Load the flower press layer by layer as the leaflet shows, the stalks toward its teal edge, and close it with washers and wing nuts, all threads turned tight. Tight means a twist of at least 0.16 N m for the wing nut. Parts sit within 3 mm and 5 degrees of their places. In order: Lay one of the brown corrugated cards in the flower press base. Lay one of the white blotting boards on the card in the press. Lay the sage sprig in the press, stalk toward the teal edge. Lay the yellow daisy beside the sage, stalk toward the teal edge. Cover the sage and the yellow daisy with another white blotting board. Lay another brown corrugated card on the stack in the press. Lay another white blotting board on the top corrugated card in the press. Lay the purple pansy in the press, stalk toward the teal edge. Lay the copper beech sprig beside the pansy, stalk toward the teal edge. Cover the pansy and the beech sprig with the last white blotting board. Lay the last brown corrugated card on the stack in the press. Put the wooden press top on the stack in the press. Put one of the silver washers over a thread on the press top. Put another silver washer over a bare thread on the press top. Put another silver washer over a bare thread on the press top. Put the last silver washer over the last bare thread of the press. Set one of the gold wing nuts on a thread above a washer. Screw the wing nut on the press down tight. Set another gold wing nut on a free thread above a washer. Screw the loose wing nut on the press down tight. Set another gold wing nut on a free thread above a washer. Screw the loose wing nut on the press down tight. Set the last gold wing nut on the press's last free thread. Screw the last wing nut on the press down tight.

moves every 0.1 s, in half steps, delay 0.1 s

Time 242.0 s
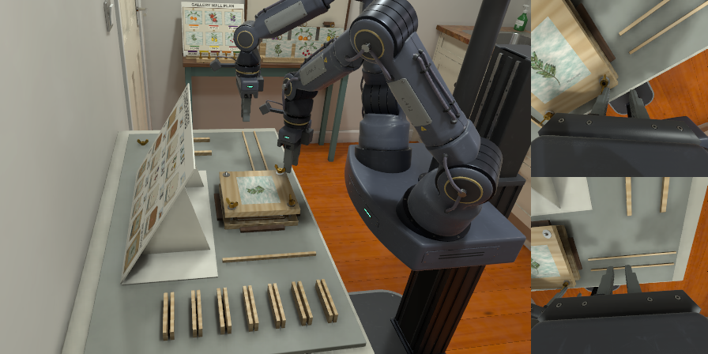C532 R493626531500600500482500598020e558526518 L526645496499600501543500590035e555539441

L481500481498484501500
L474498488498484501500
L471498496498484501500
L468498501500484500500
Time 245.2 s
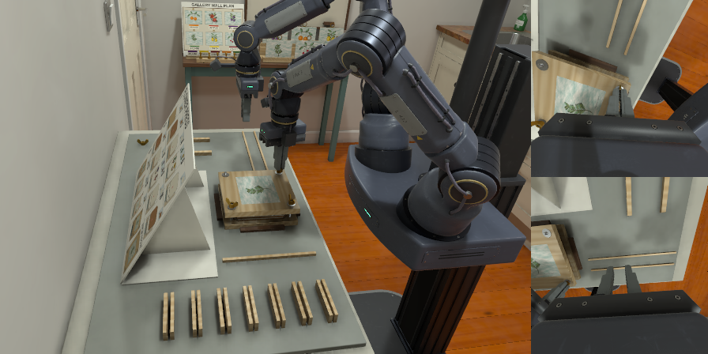C532 R494626531500600500482500598020e558525518 L519643493500600500591500541002e549544433

L502498499500532500500
L502498499500530500500
L501498497500530500500
L501498497500528500500
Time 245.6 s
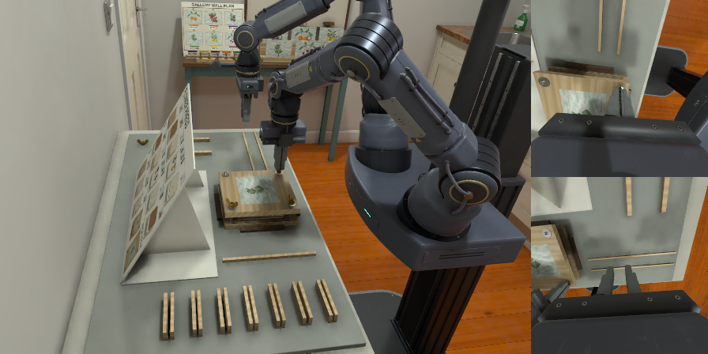C532 R494626531500600500482500598020e558525518 L519643493500600500597500522002e548545432

L501498497501520502500
L502498499499514503500
L502498499500500500500
hold
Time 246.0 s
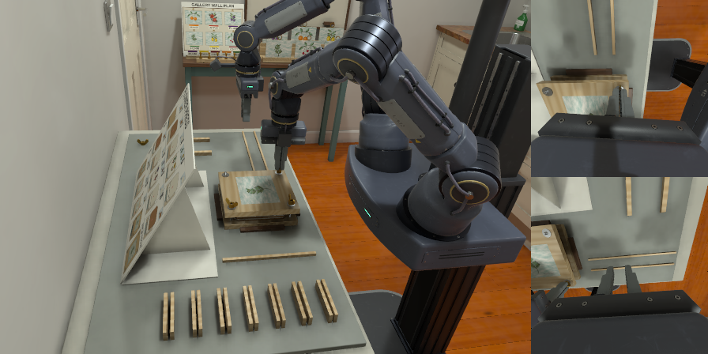C532 R494626531500600500482500598020e558525518 L519643493500600500600500508002e547546431

hold
hold
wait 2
L502498499500506500500
L502498499500512500500
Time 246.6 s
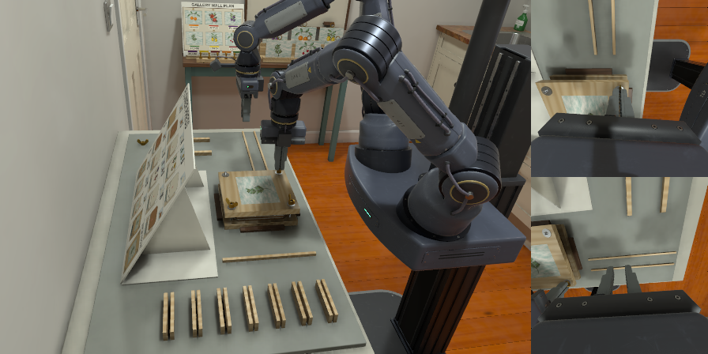C532 R493626531500600500482500598020e558525518 L519643493500600500600500509002e547546431

hold
hold
R486504503499500503497 L502498499501504502516
R464510506498500507500
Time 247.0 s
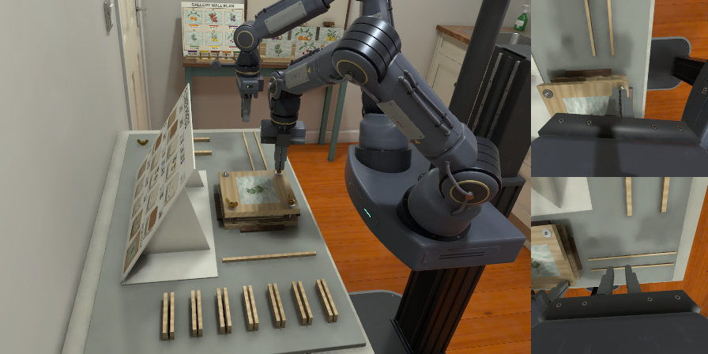C532 R493626531500600500482500598020e558525518 L519643493500600500600500505002e547546431

R430520512498502511500 L502498499500502500500
R402526518498502518500
R383532523499502520500
R375534523497502522500e417556506 L502496499
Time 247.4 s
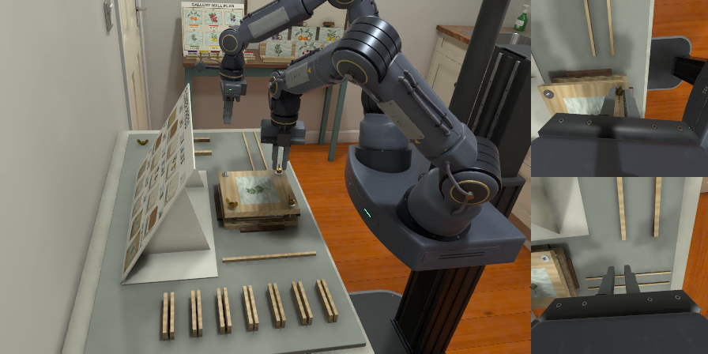C532 R480630533493600498483500598017e549530518 L519643493500600500600500504014e547546431

R375534523495504523500e420562509 L504484499
R373534524496504525500 L504468492500496500500
R373534524498502524500 L500460460500476500500
R372532522497502522500 L498464424500454500500
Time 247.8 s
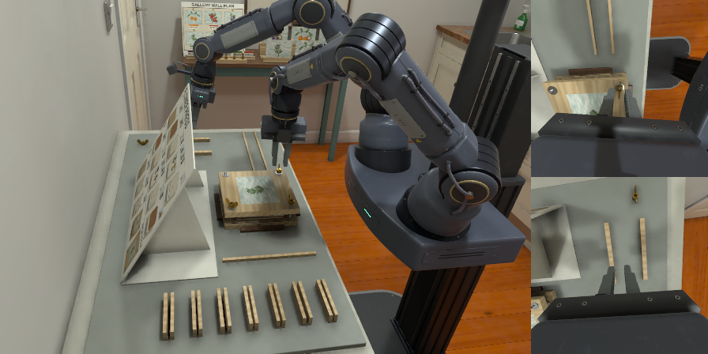C532 R450639539476597496485500599017e532543520 L519639492500600500600500506018e548544429

R374532522495502523500 L497474395500438500503
R378532522495502523500 L499480384500428500500
R402524518499502520500 L499482379500426500500
R430516512499502515500 L499482377500426500500
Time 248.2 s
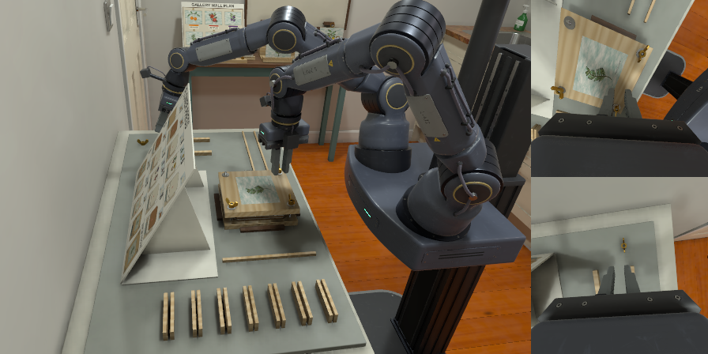C532 R424646544463593494486500599017e518561527 L518634470499600500586500551021e558537417

R463506505 L499482377499426498500
R486500503 L497482378499424498500
L498484380500424500500
L498484380500426500500
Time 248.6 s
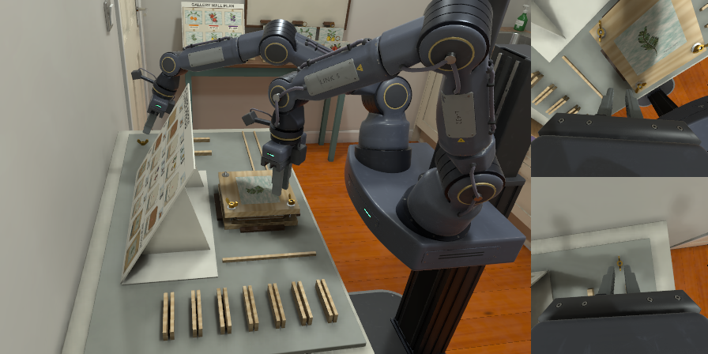C532 R417648545459591494487500599017e514570530 L517630444500600501547500588021e571531407

L497482378500426500500
L497484384500430500500
L497486403500442500500
L500490430499456498500
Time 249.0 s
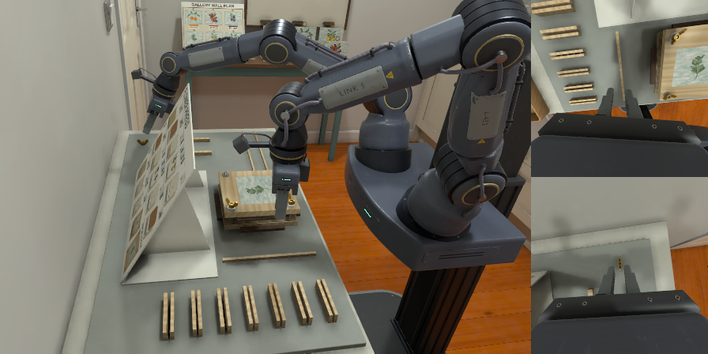C532 R417648545458591494487500599017e514570530 L516627419499600501496499600021e581529402

L500494464497476499500
L502498487
L502498499
hold
hold
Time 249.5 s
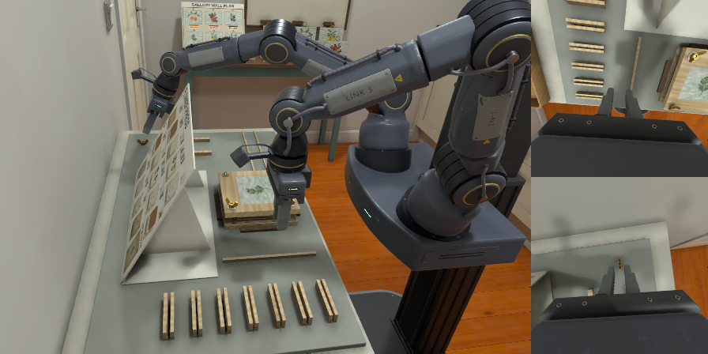C532 R417648545458591494487500599017e514570530 L516626412500600500481500598021e583528401

hold
R500506500500498500500
R496516499500496500500
R491528499
R489532500501496502500
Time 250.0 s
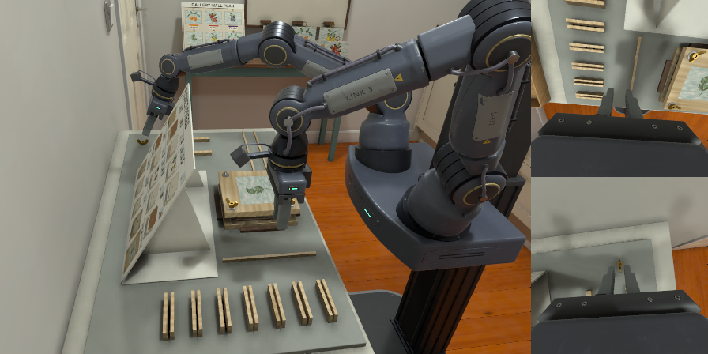C532 R416650545459591494485500599017e513572531 L516626412500600500481500598021e583528401

R489528498
R491520499
R497510499
R500502500
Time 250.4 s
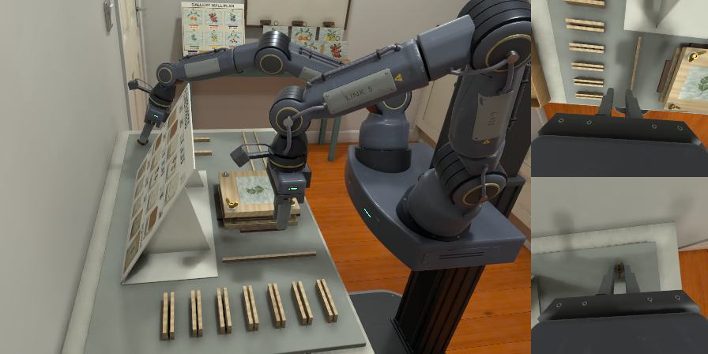C532 R413656544458591493484500599017e511578532 L516626413500600500481500598021e583528401

hold
R502500499
hold
R503498501500500500483
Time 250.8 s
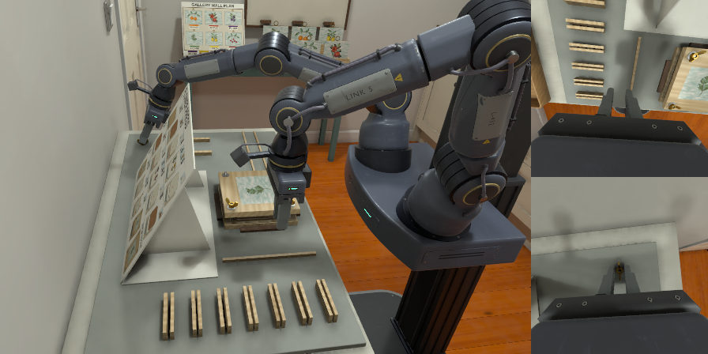C532 R413656544458591493484500599017e511579532 L516626413500600500481500598021e583528401

hold
hold
R502498499
hold
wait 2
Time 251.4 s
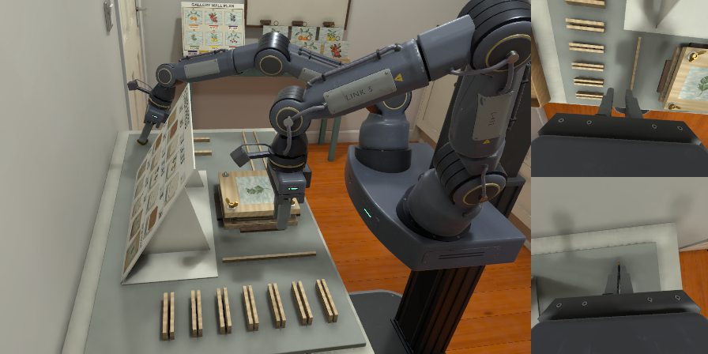C532 R413656545458591493484500599002e511579532 L516626413500600500481500598021e583528401

hold
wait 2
R504498499
hold
hold
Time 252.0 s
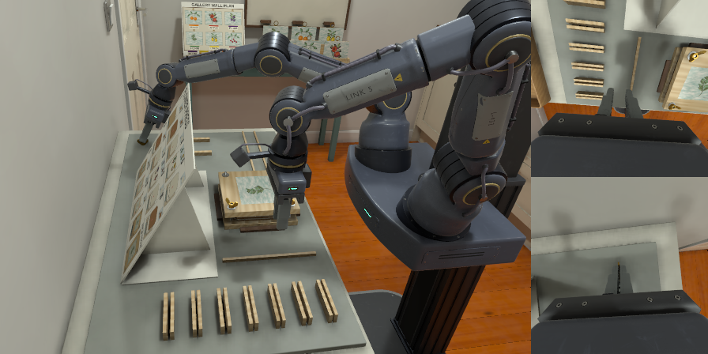C532 R413656544458591493484500599002e511579532 L516626413500600500481500598021e583528401

hold
R511480500
R525460499e514456486
R552444490e532418476
R580444480e549396470
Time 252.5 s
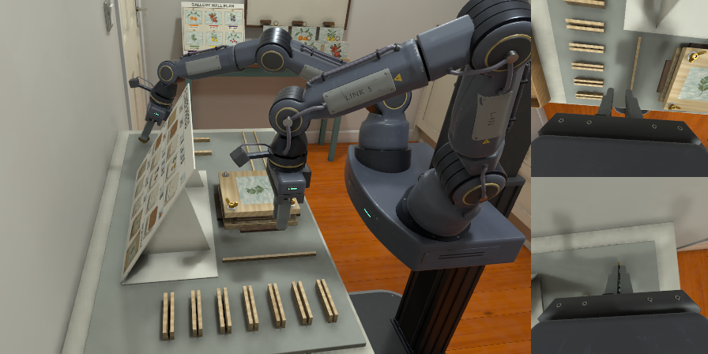C532 R415653544458590493484500599002e512574531 L516626413500600500481500598021e583528401

R602448466e563386469
R613456460e572392470
R617462454e578404474 Le497504492
R618466450e583414477
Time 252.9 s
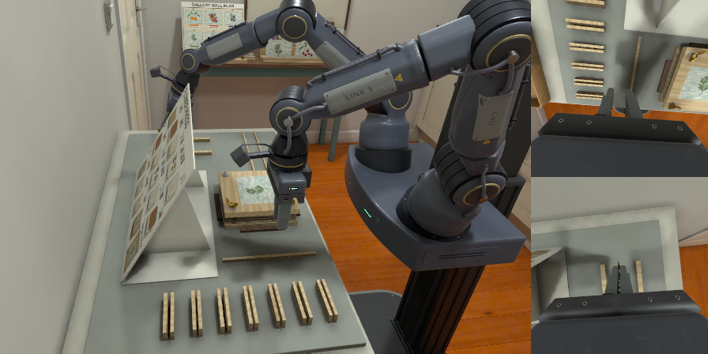C532 R434642538457590493484500599002e525550525 L516626413500600500481500598021e583528401

R616470444e582428475
R611476441e580440474
R610484433e580448469
R608488428e578458464
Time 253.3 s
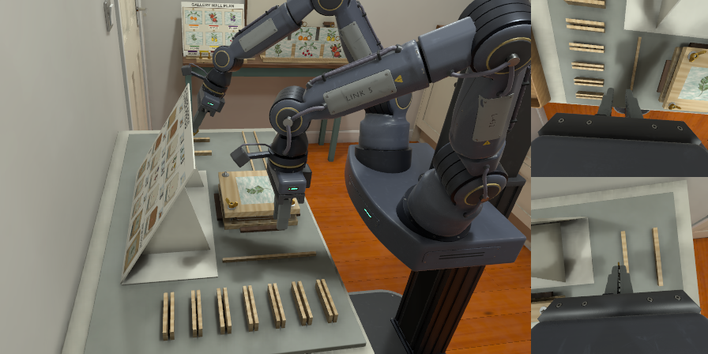C532 R455637529458590493484500599002e543534520 L516626412500600500481500598021e583529400

R602494423e574468459
R602498421e575474454
R605498418e579480448
R599498420
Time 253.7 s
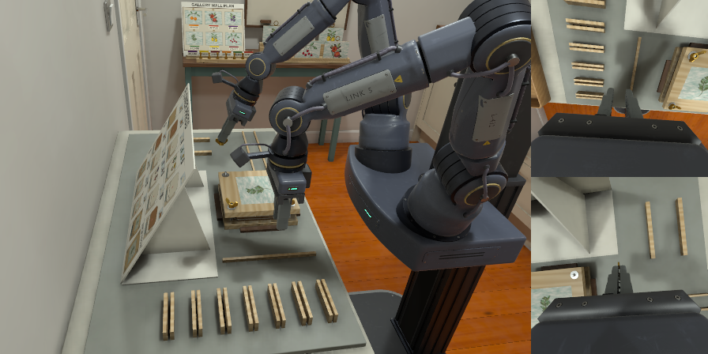C532 R481635511458590493484500599002e560526513 L516626412500600500481500598021e583529400

R593500416
R584500408
R569500395
R550500391
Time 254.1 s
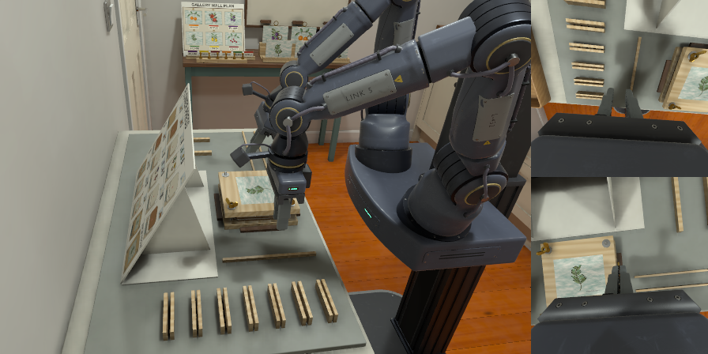C532 R498635496458591493484500599002e578524500 L516626412500600500481500598021e583529400

R533500403
R523498428
R511498464
hold
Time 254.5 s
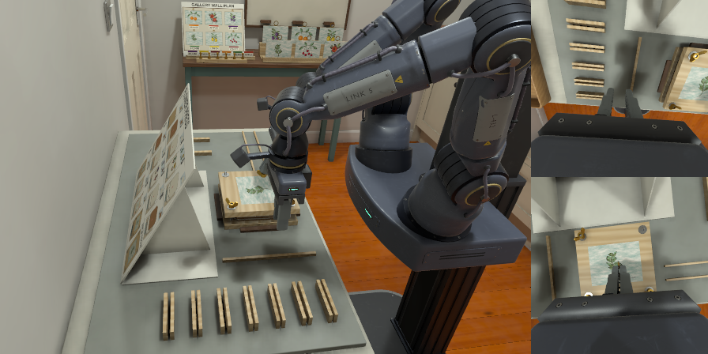C532 R508635475458591494484499599002e590530487 L516626412500600500481500598021e583529400

hold
R501498502
hold
hold
hold
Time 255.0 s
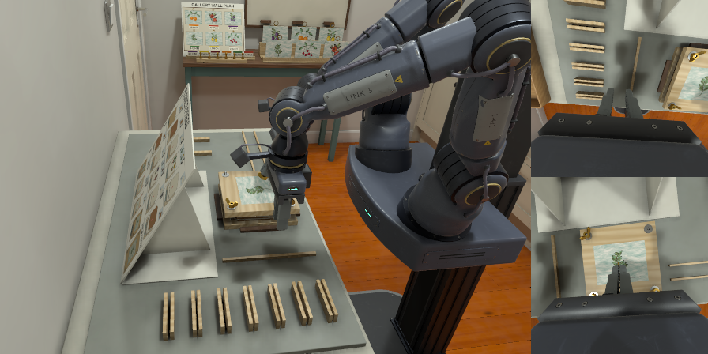C532 R508635472458591493484500599002e591530486 L516626412500600500481500598021e583529400

R501498504
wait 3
R501506502
R501514502
R499524504
R499530504
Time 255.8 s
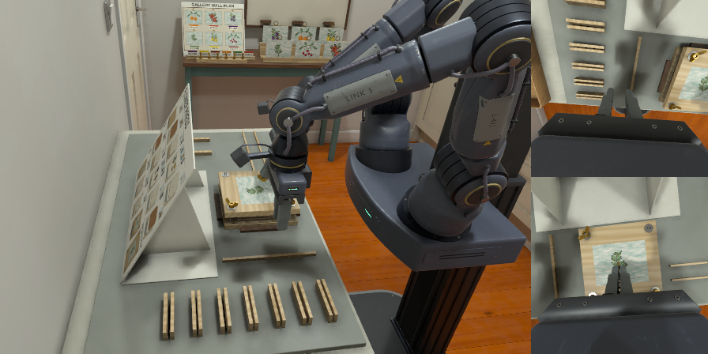C532 R508637472458591493484500599002e590531486 L516626412500600500481500598021e583529400

R501528504
R501522502
R501514502
R503506501500500500516
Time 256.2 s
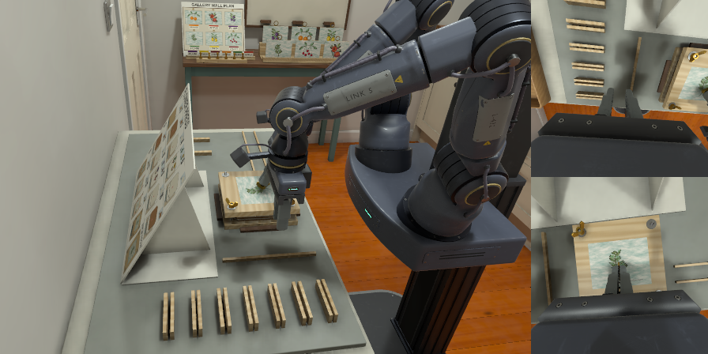C532 R508643472458591493484500599002e585532485 L516626412500600500481500598021e583529400

R503502501
hold
hold
hold
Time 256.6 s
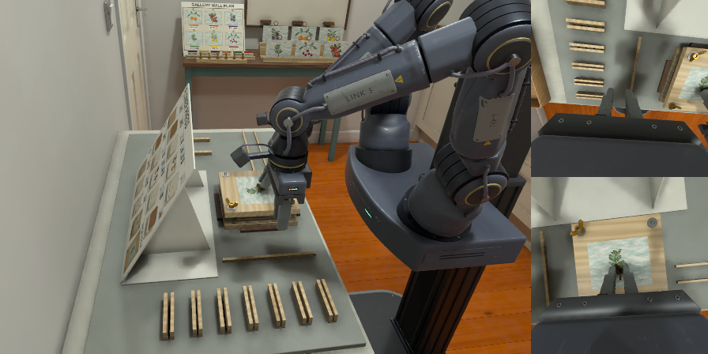C532 R508643472458591493484500599018e584532484 L516626412500600500481500598021e583529400

hold
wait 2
R510482503499500498500e522498501
R514466504501500491500
R509464501504500469500
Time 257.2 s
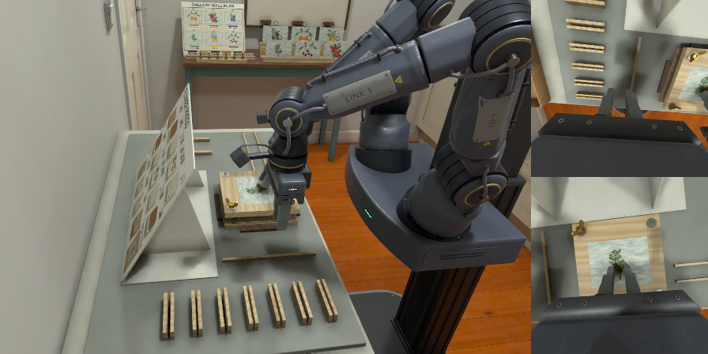C532 R509641472459591493484500599018e585532484 L516626412500600500481500598021e583529400

R498470501508500446500
R492476503509500442500
R495482504507500455500
R499490504505500473500
